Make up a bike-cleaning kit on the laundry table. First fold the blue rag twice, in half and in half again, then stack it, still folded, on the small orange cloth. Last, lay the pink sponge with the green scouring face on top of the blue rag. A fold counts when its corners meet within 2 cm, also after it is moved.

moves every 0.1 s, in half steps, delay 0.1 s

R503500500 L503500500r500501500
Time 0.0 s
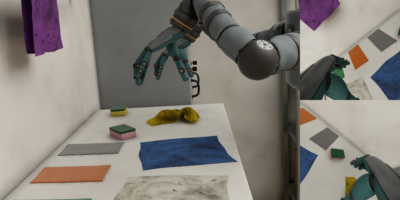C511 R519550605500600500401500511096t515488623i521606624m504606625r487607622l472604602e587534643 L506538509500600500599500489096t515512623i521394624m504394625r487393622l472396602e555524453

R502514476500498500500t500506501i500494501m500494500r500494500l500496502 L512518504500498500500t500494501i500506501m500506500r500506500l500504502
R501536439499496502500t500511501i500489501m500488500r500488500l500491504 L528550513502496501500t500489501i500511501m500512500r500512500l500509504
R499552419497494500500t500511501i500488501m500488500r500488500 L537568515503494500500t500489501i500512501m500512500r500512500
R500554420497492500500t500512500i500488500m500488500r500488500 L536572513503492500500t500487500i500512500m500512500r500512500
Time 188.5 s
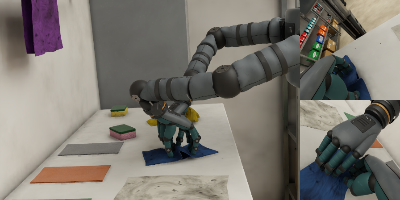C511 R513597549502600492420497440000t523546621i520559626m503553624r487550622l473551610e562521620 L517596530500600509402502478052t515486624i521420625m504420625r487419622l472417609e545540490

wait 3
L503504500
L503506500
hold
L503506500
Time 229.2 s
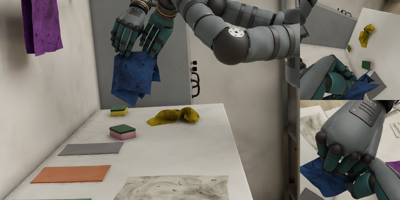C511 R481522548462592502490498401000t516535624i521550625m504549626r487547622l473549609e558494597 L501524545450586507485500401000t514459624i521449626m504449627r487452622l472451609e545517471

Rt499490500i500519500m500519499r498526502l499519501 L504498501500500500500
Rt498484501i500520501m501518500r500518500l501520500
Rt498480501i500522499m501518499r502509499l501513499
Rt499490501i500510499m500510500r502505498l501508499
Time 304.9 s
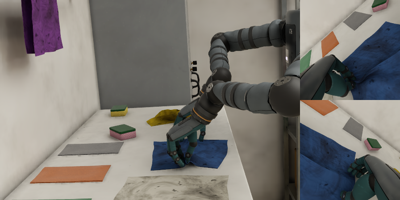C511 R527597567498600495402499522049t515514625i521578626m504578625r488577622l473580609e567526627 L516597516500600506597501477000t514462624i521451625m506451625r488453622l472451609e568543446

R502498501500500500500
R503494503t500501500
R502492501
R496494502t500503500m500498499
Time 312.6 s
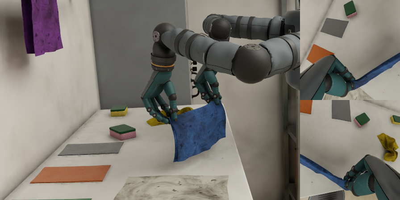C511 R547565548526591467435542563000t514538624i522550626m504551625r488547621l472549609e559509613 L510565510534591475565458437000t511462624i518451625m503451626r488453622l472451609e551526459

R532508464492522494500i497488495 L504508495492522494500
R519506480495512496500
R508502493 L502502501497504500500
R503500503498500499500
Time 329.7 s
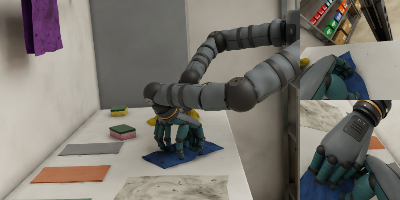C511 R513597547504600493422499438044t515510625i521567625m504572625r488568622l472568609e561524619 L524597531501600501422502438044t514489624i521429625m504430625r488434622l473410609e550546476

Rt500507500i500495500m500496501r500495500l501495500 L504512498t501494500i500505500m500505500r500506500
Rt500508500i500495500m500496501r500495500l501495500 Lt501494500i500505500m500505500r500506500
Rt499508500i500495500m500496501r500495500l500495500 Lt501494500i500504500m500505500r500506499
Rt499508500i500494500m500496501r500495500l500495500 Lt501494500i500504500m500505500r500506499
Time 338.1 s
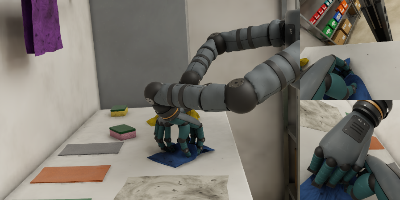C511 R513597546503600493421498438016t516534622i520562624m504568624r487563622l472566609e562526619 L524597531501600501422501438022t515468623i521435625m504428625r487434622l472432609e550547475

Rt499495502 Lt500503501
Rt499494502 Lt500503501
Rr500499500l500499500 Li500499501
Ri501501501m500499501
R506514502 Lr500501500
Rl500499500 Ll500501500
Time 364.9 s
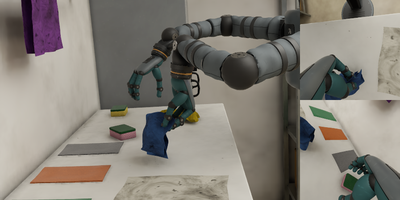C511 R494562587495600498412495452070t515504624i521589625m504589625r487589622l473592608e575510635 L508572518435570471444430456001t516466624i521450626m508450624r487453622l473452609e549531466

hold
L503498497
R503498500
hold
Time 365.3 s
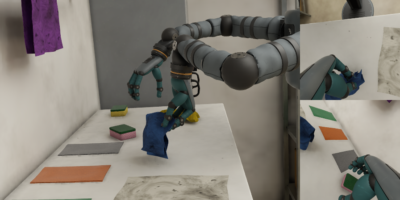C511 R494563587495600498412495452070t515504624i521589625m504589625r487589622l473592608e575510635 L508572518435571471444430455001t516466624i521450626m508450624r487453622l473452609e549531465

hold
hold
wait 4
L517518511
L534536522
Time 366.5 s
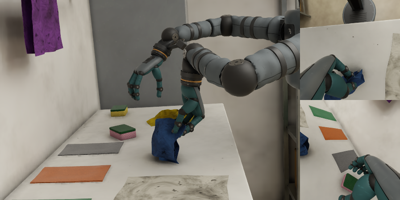C511 R494562588495600498412495452070t515504624i521589625m504589625r487589622l473592608e575510635 L518580525435571471444430456001t516466624i521450626m508450624r487453622l473452609e548537470

L529518518
hold
hold
L501498498
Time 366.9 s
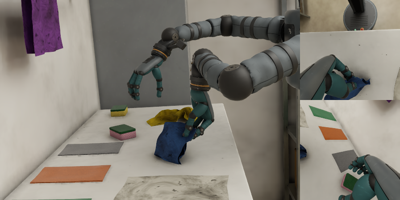C511 R494562588495600498412495452070t515504624i521589625m504589625r487589622l473592608e575510635 L523583529437571468443430456001t516466624i521450626m508450624r487453622l473452609e548538473

hold
hold
hold
hold
L515510510498496496500
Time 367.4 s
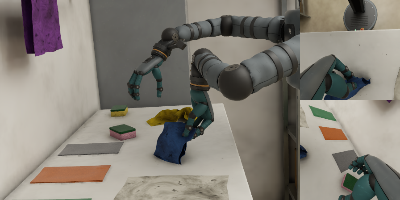C511 R494562588495600498412495452070t515504624i521589625m504589625r487589622l473592608e575510635 L523583529437571468443430456001t516466624i521450626m508450624r487453622l473452609e548538473

L529520521498492493500
L534524528496492492500
L533524526495492493500
L532524524496492492500
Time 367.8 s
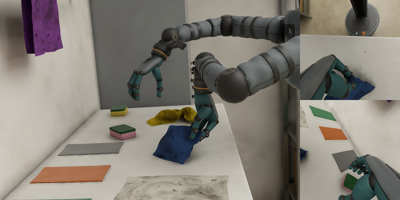C511 R494562588495600498412495452070t515504624i521589625m504589625r487589622l473592608e575510635 L529588534443573463442432455001t516466624i521450626m508450624r487453622l473452609e547542480

L529524521498494493500
L526522519501496493500
L520520514503496493500
L512512507
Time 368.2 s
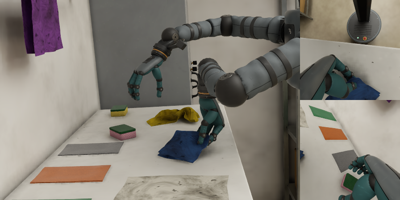C511 R494562588495600498412495452070t515504624i521589625m504589625r487589622l473592608e575510635 L535594539449576460440435452001t516466624i521450626m508450624r487453622l473452609e548545484

hold
hold
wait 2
L501498496
hold
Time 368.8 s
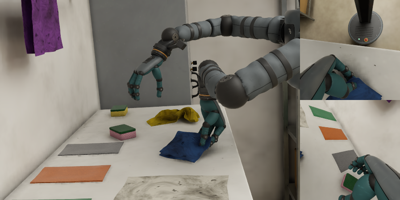C511 R494562588495600498412495452070t515504624i521589625m504589625r487589622l473592608e575510635 L535594539450577461440436452001t516466624i521450626m508450624r487453622l473452609e548545484

hold
hold
L493480489507502495500
L484460482512506492500
L479450478514506489500
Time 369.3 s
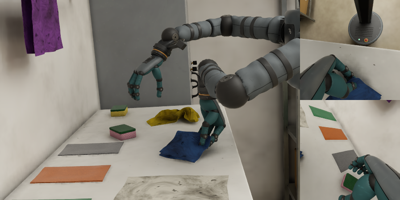C511 R494562588495600498412495452070t515504624i521589625m504589625r487589622l473592608e575510635 L535592538451578462439438451001t516466624i521450626m508450624r487453622l473452609e548545483

L478448477517504485500
L473446476521504484500
L472444474524504483500
L470442473525502482500
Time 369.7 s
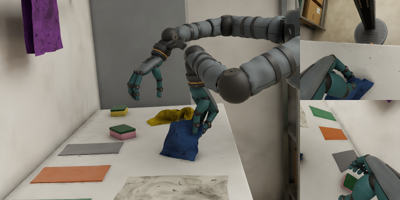C511 R494562588495600498412495452070t515504624i521589625m504589625r487589622l473592608e575510635 L528580533459589478430454446001t516466624i521450626m508450624r487453622l473452609e548539472

L467440474525502479500
L467442474523502478500
L467442474522502479500
L470444473520500478500
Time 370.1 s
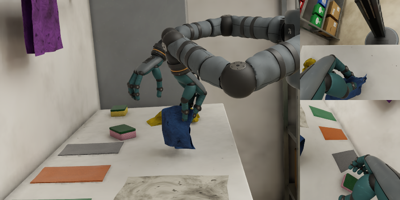C511 R494562587495600498412495452070t515504624i521589625m504589625r487589622l473592608e575510635 L521567528475597496423477440001t516465624i521450626m508450625r487453622l473452609e548534469

L473448476518500478500e491466505
L484468485510500488500e492470504
hold
Lt506456475
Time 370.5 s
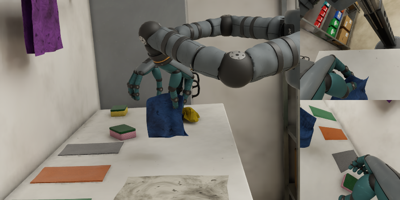C511 R494563587495600498412495452070t515504624i521589625m504589625r487589622l473592608e575510635 L517558525487599507421494439001t516465624i521450626m508450625r487453622l473452609e547530469

hold
hold
hold
hold
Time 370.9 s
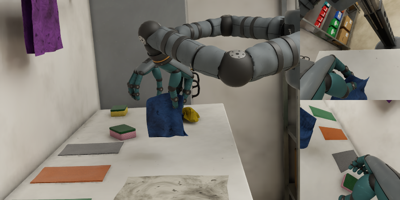C511 R494562587495600498412495452070t515504624i521589625m504589625r487589622l473592608e575510635 L517559525486599506421493439001t516465624i521450626m508450625r487453622l473452609e547530469

L504502501
hold
L503500500
hold
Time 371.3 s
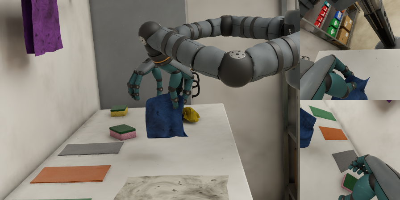C511 R494562587495600498412495452070t515504624i521589625m504589625r487589622l473592608e575510635 L517559525486599506421493439001t516465624i521450626m508450625r487453622l473452609e547530469

hold
hold
hold
hold
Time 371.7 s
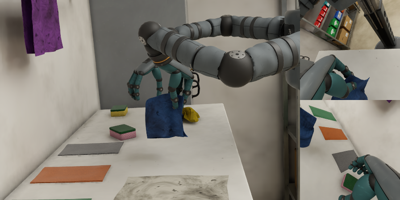C511 R494562587495600498412495452070t515504624i521589625m504589625r487589622l473592608e575510635 L517559525486599506421493439001t516465624i521450626m508450625r487453622l473452609e547530469

hold
hold
hold
hold
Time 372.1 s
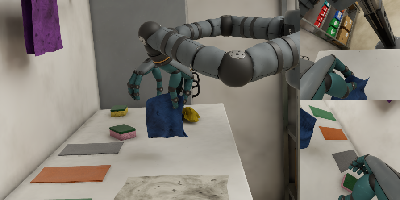C511 R494562587495600498412495452070t515504624i521589625m504589625r487589622l473592608e575510635 L517559525486599506421493439001t516465624i521450626m508450625r487453622l473452609e547530469

hold
R500474469498494499500
R496448438497488497500
R495442424495486496500
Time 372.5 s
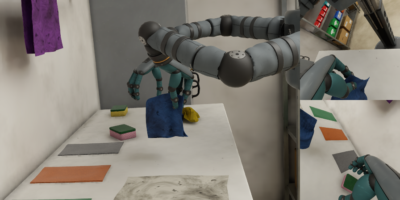C511 R494559583496600497414495450070t515504624i521589625m504589625r487589622l473592608e572508632 L517559525486599506421493439001t516465624i521450626m508450625r487453622l473452609e547530469

R496450422494486495500
R498458423494484495500e463484450
R499466425494482495500
R500474420495482493500
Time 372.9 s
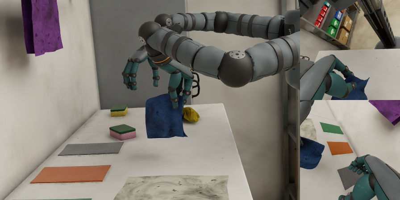C511 R492548566501600492420496440070t515504624i521589625m504589625r487589622l473592608e564505622 L517559525486599506421493439001t516465624i521450626m508450625r487453622l473452609e547530469

R504484416495482493500
R511490411495478491500
R518492411494478488500
R522496425496482492500
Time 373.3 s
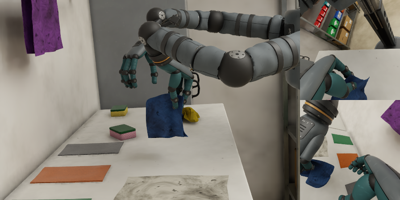C511 R493545547509599489431499428070t515504624i521589625m504589625r487589622l473592608e557506608 L517559525486599506421493439001t516465624i521450626m508450625r487453622l473452609e547530469

R524506445498486496500e489500460
R523524465498490499500e492512481
R520538478500494500500e497522495
R515528491
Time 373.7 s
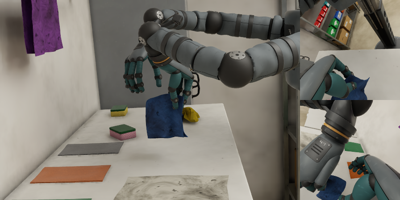C511 R497547536514599489437500422070t515504624i521589625m504589625r487590622l473592608e555507603 L517559525486599506421493439001t516465624i521450626m508450625r487453622l473452609e547530469

hold
hold
hold
hold
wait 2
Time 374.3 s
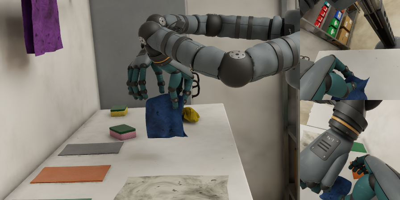C511 R499551534514598490438500421070t515504624i521589625m504589625r487590622l473592608e555508603 L517559525486599506421493439001t516465624i521450626m508450625r487453622l473452609e547530469

R505498504
hold
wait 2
R503518500499498502500
R504536498
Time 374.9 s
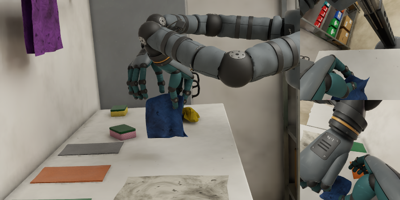C511 R499551534514599490438500421070t515504624i521589625m504589625r487590622l473592608e555509604 L517559525486599506421493439001t516465624i521450626m508450625r487453622l473452609e547530469

R505542497
R507538498
R506524499
hold
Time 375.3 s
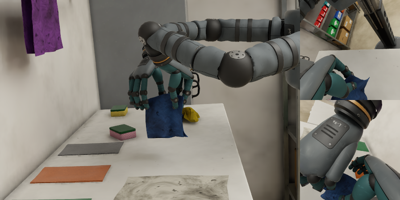C511 R499560534514598489439500421070t515504624i521589625m504589625r487590622l473592608e555513604 L517559525486599506421493439001t516465624i521450626m508450625r487453622l473452609e547530469

hold
hold
R504504501t500507500i500494500m500494500r500494500l500495501
R507510501m500495500r500495500
R507510501i500494500m500495500r500495500l500495501
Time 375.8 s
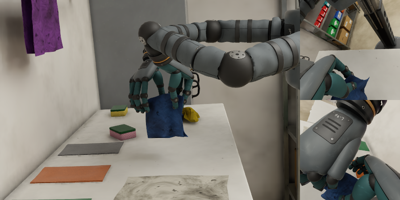C511 R499561534513599489439500421064t515507624i521586625m504587625r487587622l473589609e555514605 L517559525486599506421493439001t516465624i521450626m508450625r487453622l473452609e547530469

Rt500506500i500495500m500495500r500495500l500495500
Ri500495500m500495500r500495500
Rt500505500i500495500m500495500r500495500l500496500
Rt500504500i500495500m500495500r500495500l500496500
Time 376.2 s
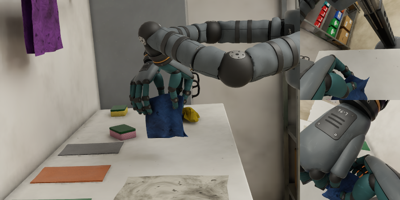C511 R500562534513599489439500421051t515514624i521579625m504580625r487581622l473583609e555514605 L517559525486599506421493439001t516465624i521450626m508450625r487453622l473452609e547530469

Rt500504500i500495500m500495500r500495500l500496500
Rt500503500i500495500m500495500r500495500l500496500
Rt500504500i500495500m500495500r500495500l500496500
Ri500496500m500495500r500495500l500496500
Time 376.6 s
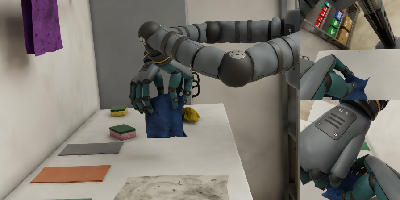C511 R500562534513599489439500421041t515518624i521573625m504575625r487575622l473578609e555514605 L517559525486599506421493439001t516465624i521450626m508450625r487453622l473452609e547530469

Rt500504500i500496500m500495500r500495500l500496500
Rt500503500i500496500m500495500r500495500l500496500
Rt500504500i500496500m500495500r500495500l500496500
Ri500496500m500495500r500495500l500496500
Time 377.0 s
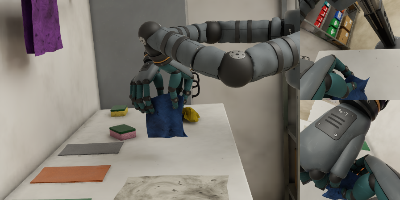C511 R500562533513599489439500421032t515522624i521568625m504568625r487569622l473573609e555514605 L517559525486599506421493439001t516465624i521450626m508450625r487453622l473452609e547530469

Rt500504500i500496500m500495500r500495500l500496500
Rt500504500i500496500m500495500r500495500l500495500
Rt500504500i500495500m500495500r500495500l500495500
Rt500504500i500495500m500495500r500495500l500495500
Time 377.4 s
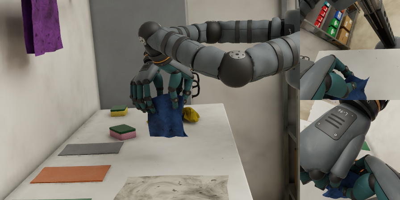C511 R500562533513599489439500421022t515526624i521564625m504562625r487563622l473568609e555514605 L517559525486599506421493439001t516465624i521450626m508450625r487453622l473452609e547530469

Rt500504500i500495500m500495500r500495500l500494500
Rt500504500i500495500m500495500r500495500l500494500
Rt500504500i500495500m500495500r500495500l500494500
Rt500505500i500495500m500495500r500495500l500494500
